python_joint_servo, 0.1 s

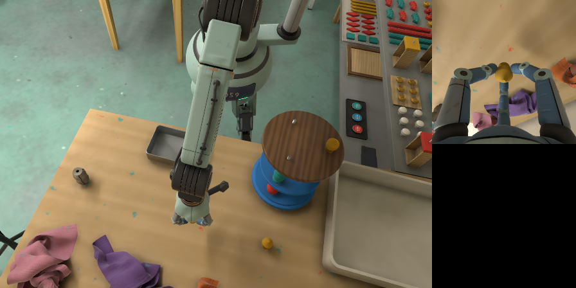R joints 20 45 83 3 44 -13, 533 -201 89, 0 0 -100, 99 -16 1, 27, tips 0 -22 146, 19 11 146, -18 10 146. Torso joints 291. Base. Camera 828 -226 962, -51 12 -85, 13 99 6
arm.servo_j([0.349, 0.792, 1.456, 0.058, 0.777, -0.227])
arm.gripper.move(0.027)
arm.move_thumb(0.000, -0.022, 0.146)
arm.move_index(0.019, 0.011, 0.146)
arm.move_middle(-0.018, 0.010, 0.146)
torso.move(0.291)
base.move(0.000, 0.000, 0.000)

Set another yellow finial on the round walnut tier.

arm.servo_j([0.317, 0.668, 1.554, 0.048, 0.808, -0.518])
arm.gripper.move(0.012)
arm.move_thumb(0.000, -0.015, 0.143)
arm.move_index(0.009, 0.005, 0.141)
arm.move_middle(-0.008, 0.005, 0.141)
